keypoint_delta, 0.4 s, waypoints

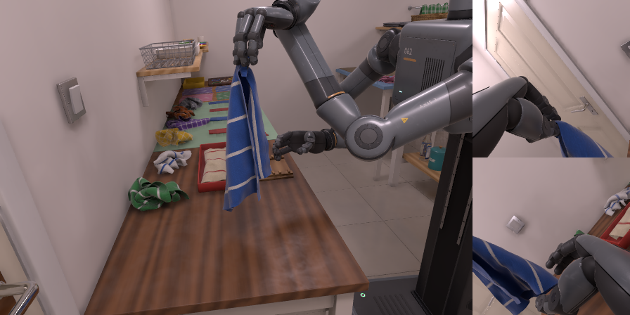R 118 326 763, -51 0 -86, -86 0 51, 45, tips 17 16 124, 26 77 125, 6 78 124, -15 78 121. L 8 72 640, -37 82 -44, 53 58 62, 0, tips 16 -38 125, 24 -53 126, 6 -52 126, -13 -48 121. Base. Camera 1325, -3 41 91, 100 8 0

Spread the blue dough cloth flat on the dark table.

R503498481484499508506499498t500506500i499493500m500494500r501492500 L500500500t504467486i498519492m500510495r500500500
